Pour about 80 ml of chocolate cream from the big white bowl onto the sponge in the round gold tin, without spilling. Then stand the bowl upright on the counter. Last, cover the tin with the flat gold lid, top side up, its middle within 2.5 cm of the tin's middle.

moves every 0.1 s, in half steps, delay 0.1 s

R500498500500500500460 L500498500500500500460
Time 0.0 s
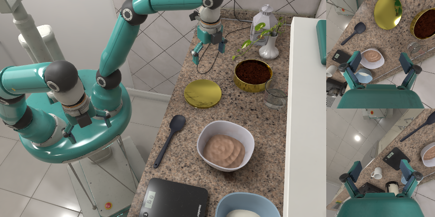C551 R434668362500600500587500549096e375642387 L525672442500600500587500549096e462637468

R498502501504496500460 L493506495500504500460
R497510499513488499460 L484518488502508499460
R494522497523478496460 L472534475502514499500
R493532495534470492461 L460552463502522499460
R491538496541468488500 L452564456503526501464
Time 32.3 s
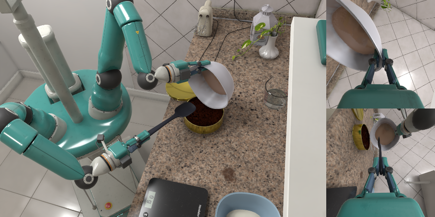C551 R466704381573509567507400506007e371655364 L521682441589515543496408540006e449632474

R498488504 L453484458515498482500
R498488504502502499500 L466488473511498487500
R498492504 L483492487
R498494504501500497500
R498496501
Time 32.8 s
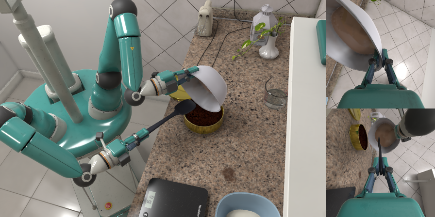C551 R466702382574507566506400505007e370653365 L512679432590501545485406531006e453633462

L499496503
hold
hold
hold
hold
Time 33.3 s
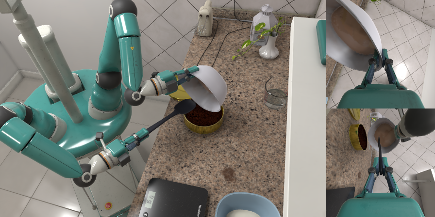C551 R466702382574507567505400504007e370653365 L512679432589501545486406531006e453633462

hold
hold
hold
hold
R519494521510500490500
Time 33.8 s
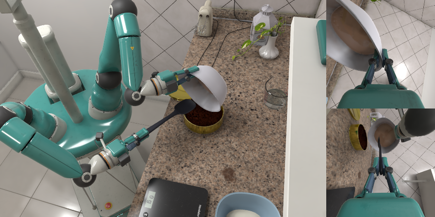C551 R466702382574507567505400504007e370653365 L512679432589501545486406531006e453633462

R541490539519500477500
R555486552518500478500
R558482557513500486500
R555482556507500492500
R549486550
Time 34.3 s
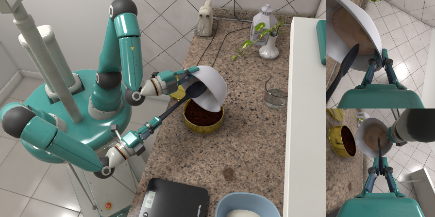C551 R478699394574487567491401491007e381659368 L512679432589501545486406531006e453633462

R537496536
R526510525499502503500
R513518515498500504500
R505522509494500506500
R505520509490500510500 L497496499501502497500
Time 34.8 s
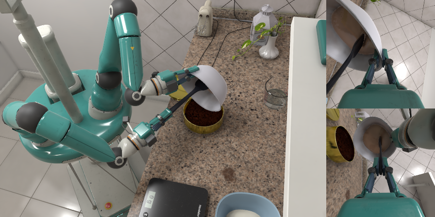C551 R486701401574489566492401492007e389661374 L512679433589501545485406530006e453633462

R505514509487500514500
R508510509487500514500
R507510508487500514500 L498496501500500500500
R503512505487500514500
R498510501487500514500 L502496503
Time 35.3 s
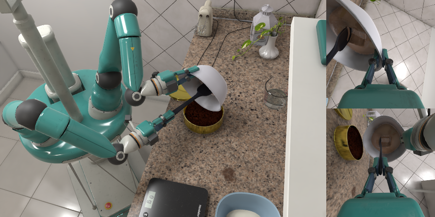C551 R488706403575504566503400503007e389659375 L512680433589500545486406530006e454633462

R495506499487500514500 L508498509
R495500496486500515500 L511500515
R495498496488500516500 L514502517
R494498497489500513500 L518504520
R494500497490500510500 L518504520
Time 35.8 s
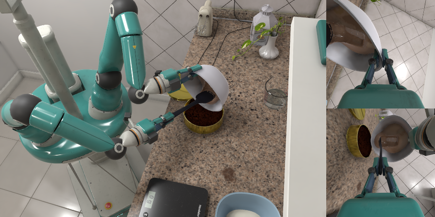C551 R487707402573523565517403515007e386655377 L515681436590501544486406530006e454633463

R493502495490500510500 L518504520
R491510492493500508500 L518502520
R490518494496500505500 L515502519
R486520508 L513496515
R482520522 L512488514
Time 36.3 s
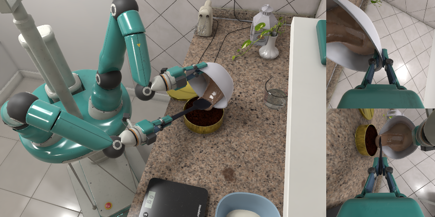C551 R485710401571531563523405521007e384654377 L521683441590501544486406530006e454633466

R484518532498498504500 L510482513
R490516531 L509482511
R490514515 L507486508
R486514496502500499500 L504490502
R477508481
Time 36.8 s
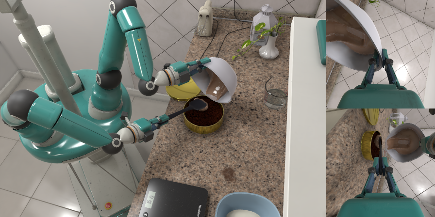C551 R482716406570533563525406522007e384653379 L523680444590501544486406530006e453633469

R471502473
R467498471
R468494472
R471484473
R473470474
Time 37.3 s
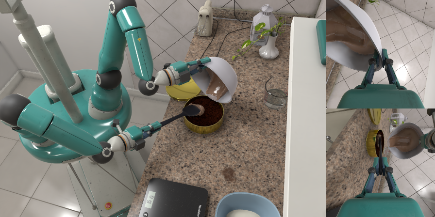C551 R474717399570533563525406522007e379652374 L523679443590500544486406530006e452633470

R476450463502500496500
R478434450504500495500
R481426442506500494500 L498496501
R483430445506500494500
R490456467502500496500
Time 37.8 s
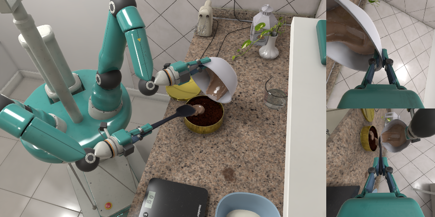C551 R468701386571529564522404519007e370648371 L523679443590500544486406530006e452633470

hold
hold
hold
hold
hold
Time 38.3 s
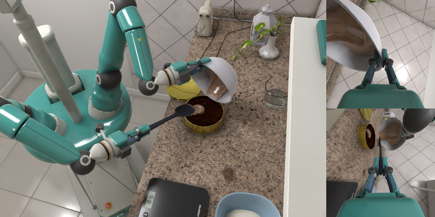C551 R467698383571528564521404518007e367647370 L523679443590500544486406530006e452633470

hold
hold
hold
hold
hold
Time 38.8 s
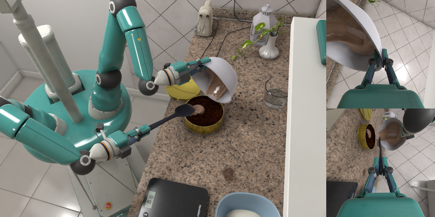C551 R467698383571528564521404518007e368647370 L523679443590500544486406530006e452633470

hold
R502496499502500496500 L497496499
R514500492516498491500 L482496485501500497500
R527506487529496486500 L467496471
R535512485534496483500 L462498462502500496500
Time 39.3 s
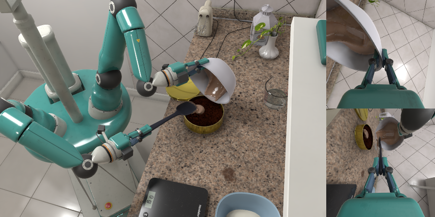C551 R470698382572520567517402511007e369650369 L521679441590500544485406530006e453633469

R539510492534496483500 L460496463
R546502504532496488500 L464496470
R553494516531498494500 L474496478501500497500
R564484530527500503500 L486496487
R570478541522500510500 L495496499501500497500
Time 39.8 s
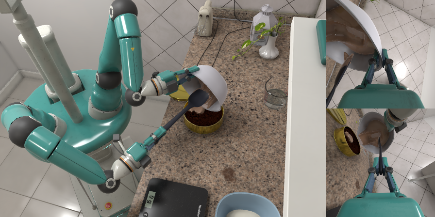C551 R483700383570491571508402480007e384665364 L512679432590499544484406529006e454633461

R556492542517500509500
R540512534512500505500 L499496503
R526524517511500512500
R514528508514498524500
R502526511513498531500
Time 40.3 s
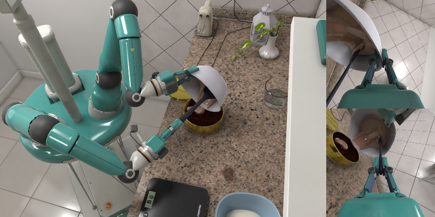C551 R495702391570489570519408466007e395672370 L512679432590498544484406529006e454633461

R490526522512500530500
R471536542511508515500
R455544551506512499500
R450518526487508485500
R452482493465502476500
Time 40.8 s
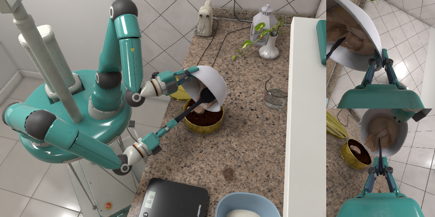C551 R489712399576493565529414457007e393668372 L512679432590498545484406529006e454633461

R461456481457500469500
R472444488461500465500
R488440500467500463500
R503446510476502466500
R519476521489502476500
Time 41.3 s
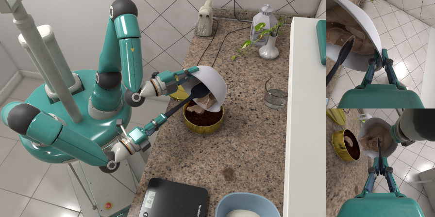C551 R482700397574492566499401490007e384659371 L512679432590498544484406529006e454633461

R530506529500500488500
R525522523502500499500
R511524512496500505500
R504518507492500509500
R504512507487500514500
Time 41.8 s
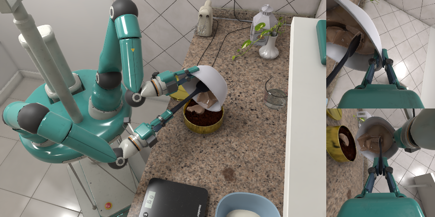C551 R487703402574491567493400494007e389662374 L512679432589498545484406529006e454633461

R505508509487500517500
R505506509487500514500
R502510503489500513500 L499496503
R497512499489500513500 L502498503
R494516497492500509500 L508500509
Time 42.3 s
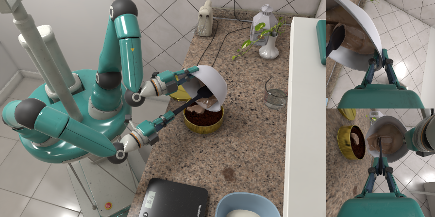C551 R488707403574509567507400505007e388659376 L512679433590498544484406529006e454633461

R493520495494500506500 L513502515
R493516495493500508500 L517502518
R493506495491500512500 L518502520
R493498495489500513500 L516502521
R492502493490500510500 L516502521
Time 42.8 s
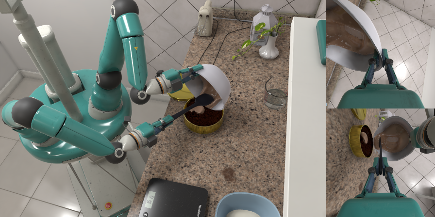C551 R486711401573520566516402513007e387657376 L517681437590498544484406529006e454633463

R491510492492500507500 L517504518
R492520491496500505500 L516502516
R508528491500500500500 L515494514
R526534492504500495500 L513486515
R531546494508502491500 L511482512
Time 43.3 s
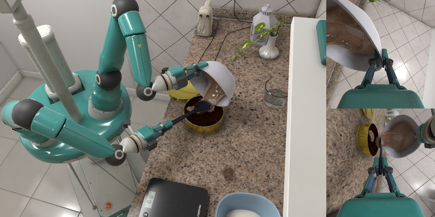C551 R487716399572525565519403517007e387658375 L521682441590498544484406529006e455633465

R524550498511502487500 L509484511
R508530493 L504488507
R493504488497500502500 L502490503
R482484480492500507500
R476480474493500508500
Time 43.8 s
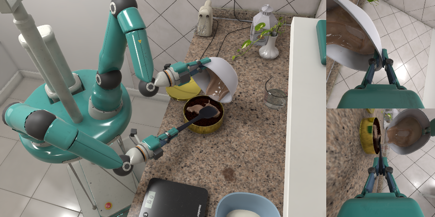C551 R490724396573520566515402514007e393668372 L523679443590498544484406529006e453633469

R473482469495500507500
R471486470496500505500
R471484470497500502500
R471482470497500502500
R466470469
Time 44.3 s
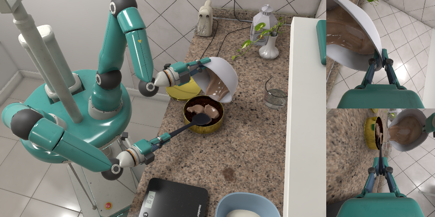C551 R483720388572527564520404518007e386662369 L523679443590498544484406529006e453633469

R456458468
R439452461
R425452458
R421452455
R420450453
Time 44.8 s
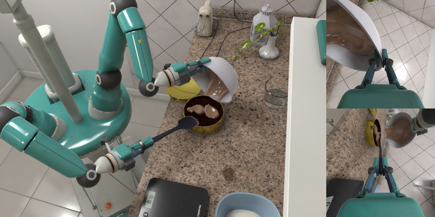C551 R467709377572528564520404519007e372654365 L523679443590498544484406529006e453633469

R420450453
R425456458
R454472476
R484488493
hold
